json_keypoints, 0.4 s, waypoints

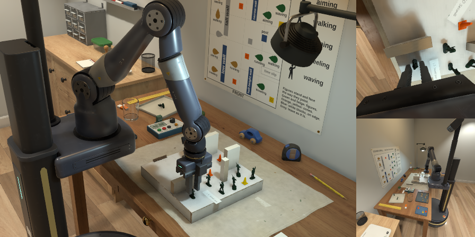R 223 -337 80, -1 1 -100, 100 0 -1, 22. Base. Camera -451 -1126 861, 54 71 -45, 80 -60 2
{"arm": {"points": [224.2, -338.1, 199.9, 202.3, -337.3, 80.0, 244.5, -337.3, 79.7]}, "base": [0.0, 0.0, 0.000]}

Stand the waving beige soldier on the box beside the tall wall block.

{"arm": {"points": [224.5, -338.3, 303.2, 199.5, -337.5, 183.4, 247.9, -337.5, 183.1]}, "base": [-0.1, 0.0, 0.000]}
